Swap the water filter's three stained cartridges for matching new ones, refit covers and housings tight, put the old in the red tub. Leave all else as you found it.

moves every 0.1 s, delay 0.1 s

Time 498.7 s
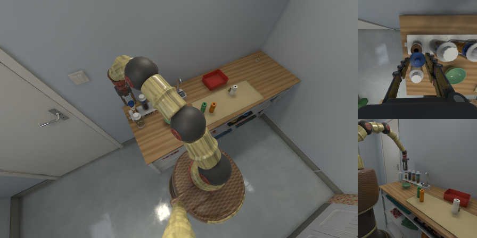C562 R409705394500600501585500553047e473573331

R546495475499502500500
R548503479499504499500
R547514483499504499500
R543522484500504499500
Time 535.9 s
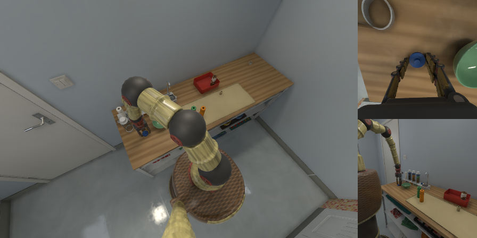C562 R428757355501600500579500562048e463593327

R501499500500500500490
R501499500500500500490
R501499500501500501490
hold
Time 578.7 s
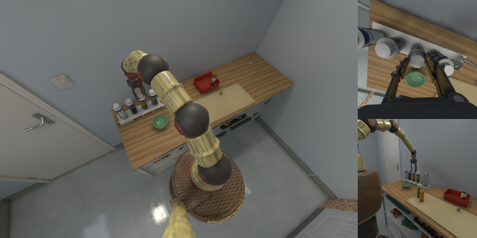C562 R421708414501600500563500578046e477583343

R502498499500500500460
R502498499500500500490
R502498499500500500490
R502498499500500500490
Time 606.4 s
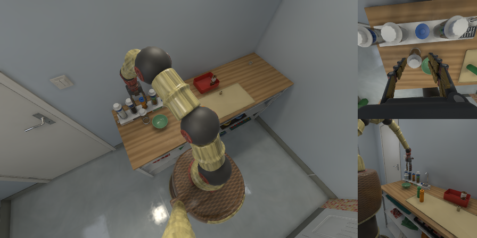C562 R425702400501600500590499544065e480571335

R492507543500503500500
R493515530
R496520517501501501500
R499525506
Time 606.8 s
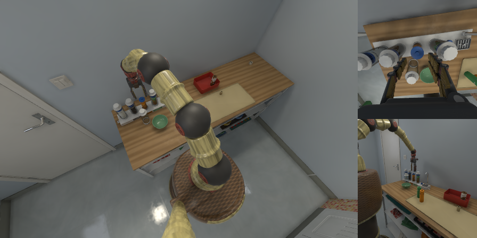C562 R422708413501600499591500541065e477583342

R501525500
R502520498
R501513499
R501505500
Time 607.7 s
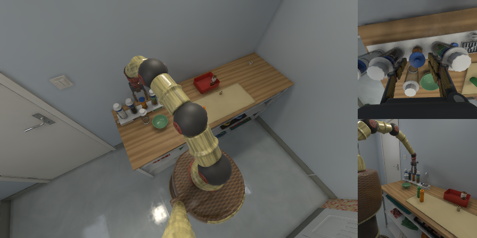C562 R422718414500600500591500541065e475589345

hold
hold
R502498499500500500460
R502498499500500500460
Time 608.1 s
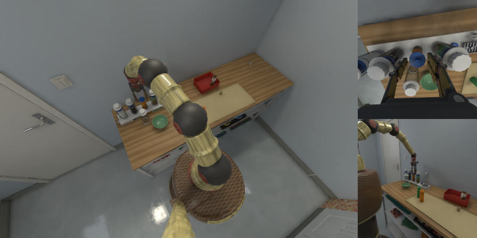C562 R422718414501600500591500541053e475589345

R501498500500500500460
R501498500500500500490
R502498499500500500490
R502498499500500500490
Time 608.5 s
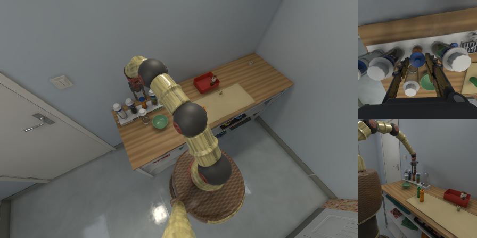C562 R421718414501600500591499541048e475589345

hold
hold
hold
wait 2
R502494499
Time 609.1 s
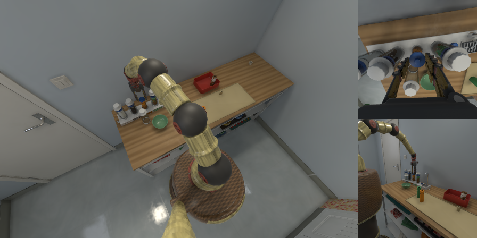C562 R422718414501600500591499541048e475589345

R502487499
R502477498
R503470495
R504471487500499500500
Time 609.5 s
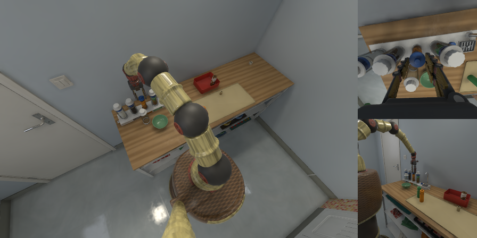C562 R422710413501600500591499541048e477584343

R504477478500498500500
R499484466500496500500
R491489457499494500500
R482495453499493500500
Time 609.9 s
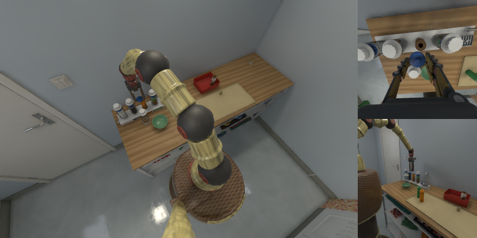C562 R420703400500600500589500546048e477573334

R476501453499492500500
R473509455500491500500
R474517458500491500500
R479526461499492500500
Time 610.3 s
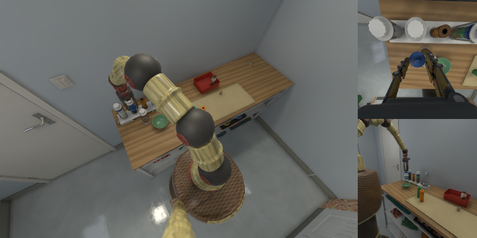C562 R409707381501600501582499557048e471572326

R483532464499493501500
R489538467500494501500
R493543470500495501500
R496545473500496501500
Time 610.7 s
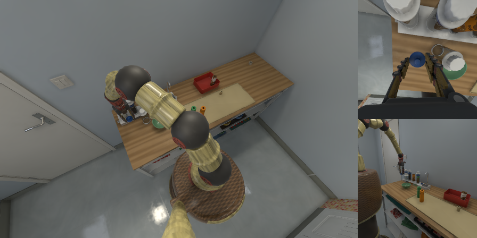C562 R403724366501600500576499565048e463580322

R500547476500497501500
R502548479500497501500
R504547482
R504540488500499501500
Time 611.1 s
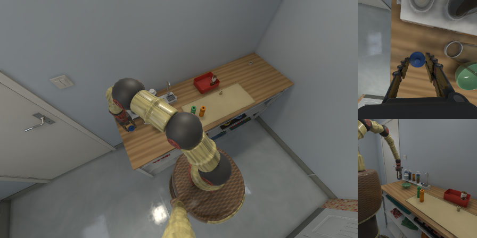C562 R403746357501600500573499568048e456593322

R504533492500499501500
R503522496
R501512499500500500516
R501503500
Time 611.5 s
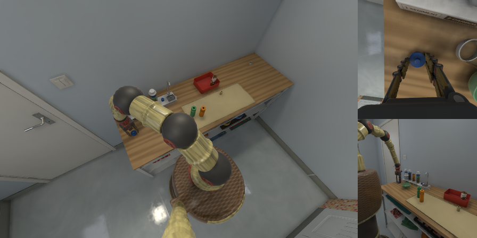C562 R404757355501600500573500569048e453601323

hold
hold
hold
hold
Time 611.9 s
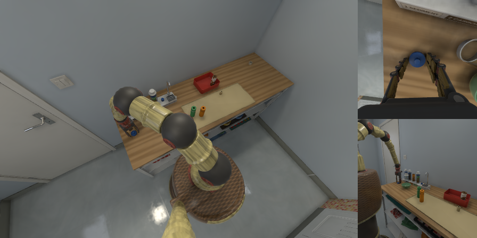C562 R404758355501600500573500569064e453601323

hold
hold
R501493500
R501487500
R501477500
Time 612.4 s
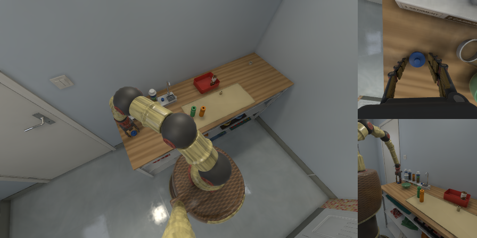C562 R404756355501600500573500569064e454599322

R501467501
R499457507
R498452513500501500500
R498449519500503500500
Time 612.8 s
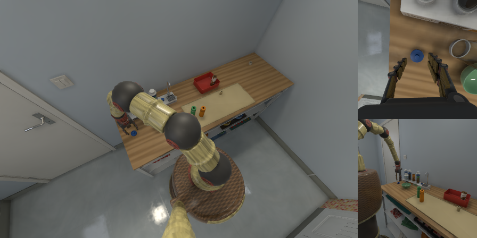C562 R403741357500600500573500568064e458588321

R500449522500503500500
R503449526500504500500
R507451528500505500500
R512454530500505500500
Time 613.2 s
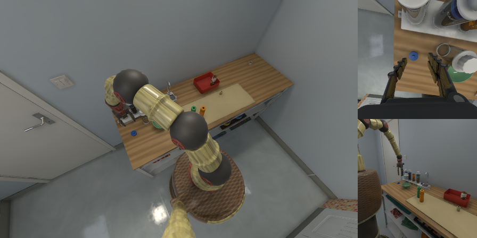C562 R403720368500600500577500564064e466576322

R519459533500506499500
R526467536500507499500
R530475538500508500500
R532484541500509500500
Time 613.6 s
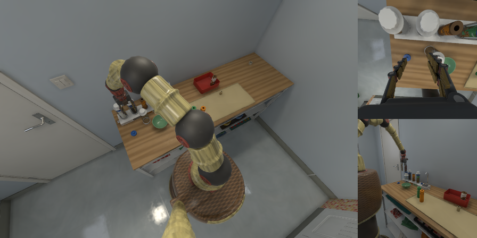C562 R411704383500600500583500556064e474570327

R530489545500509500500
R523496547500508499500
R514502547500507499500
R505511540501505500500
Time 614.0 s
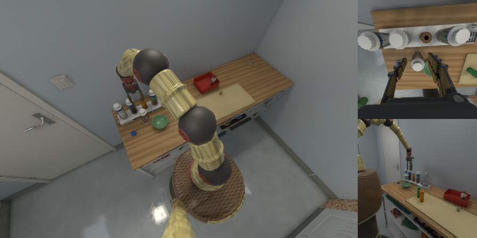C562 R421701403500600499589500545064e478575337

R500520530
R499530517501501500500
R499538508
R500539502
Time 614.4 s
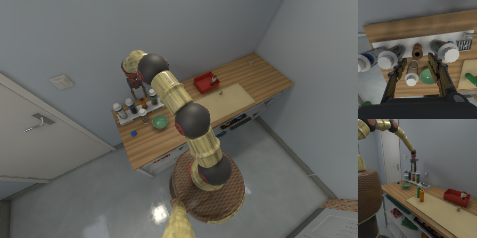C562 R422712414501600499591500542064e476587344

R501534499
R501524498
R501514498
hold
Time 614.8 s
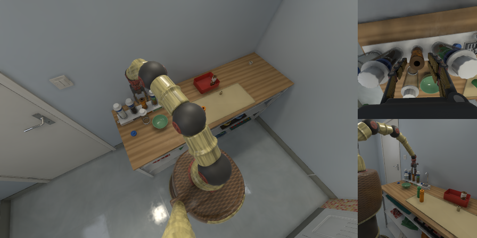C562 R422726414501600500591500542064e474594347

R502500499
hold
R501498499500500500460
R501498500500500500460
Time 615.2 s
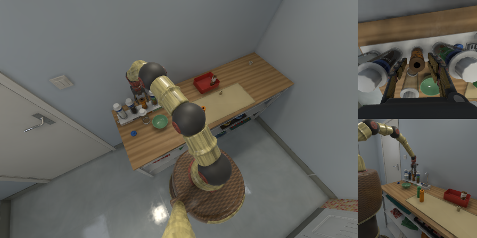C562 R422727414501600500591500542064e474595347

R501498500500500500460
hold
R501498499500500501460
R502498499500500501460
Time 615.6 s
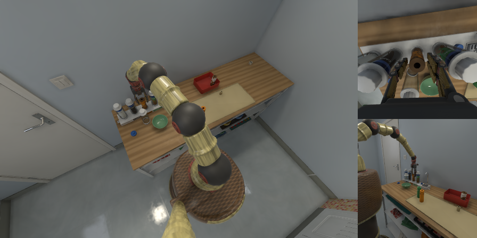C562 R422727414501600500591500542052e474595347

R502498499500500500460
R502498499500500500460
hold
hold
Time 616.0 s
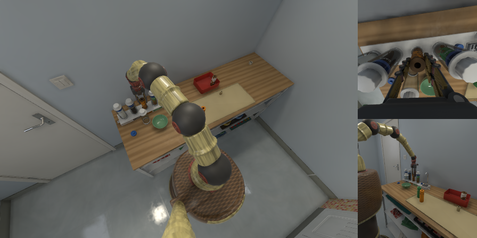C562 R422727414500600500591500542040e474595347

hold
hold
hold
hold
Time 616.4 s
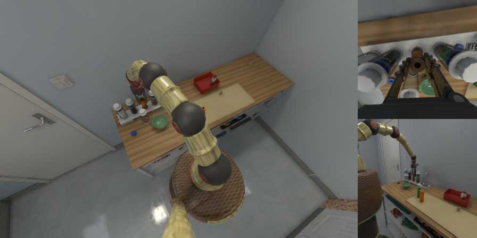C562 R422727414500600500591500542039e474595347

R501492500
R501486500500501500500
R501476499
R503471496500501500500
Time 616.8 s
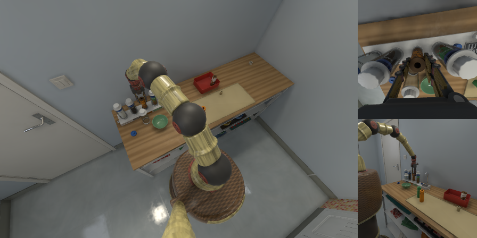C562 R422722414500600500591500541039e475591346

R507471490
R514477483500501500500
R527484478500503500500
R540490478500505500500
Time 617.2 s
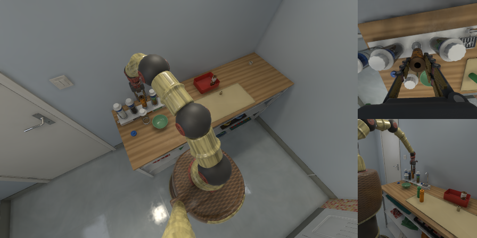C562 R428712408500600501592500539039e480579340

R550496484499507500500
R555499492499509499500
R557501502499510499500
R556502509499511499500
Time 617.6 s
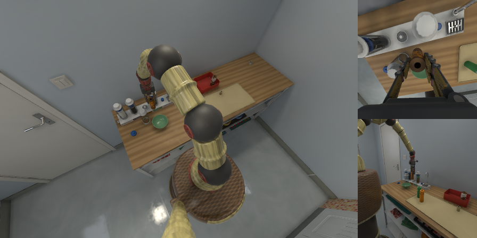C562 R450712405500600500596500527039e491571339

R554502514499512499500
R553501519500513499500
R552501524501513500500
R550501528501512500500
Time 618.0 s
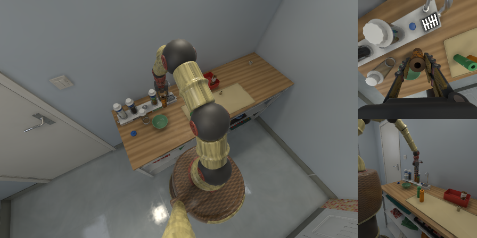C562 R472714413500600500600500508039e502570344

R547500532500511499500
R544499535500511499500
R541499538501511499500
R538499541501510499500
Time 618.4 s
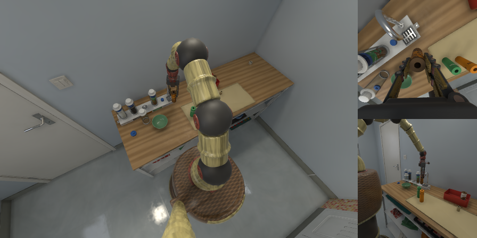C562 R491715428500600499600500491039e512576352

R533499545501509500500
R528499547501509500500
R521498549501507500500
R514498549501505499500
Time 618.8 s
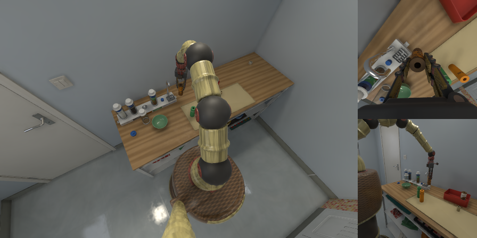C562 R503715449500600499598500478039e518587363

R505498544501504499500
R497498535
R494497523502501500500
R494497512
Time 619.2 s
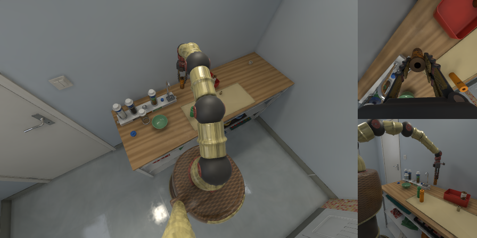C562 R504715465501600499597499474039e518602370

hold
hold
R499497498
hold
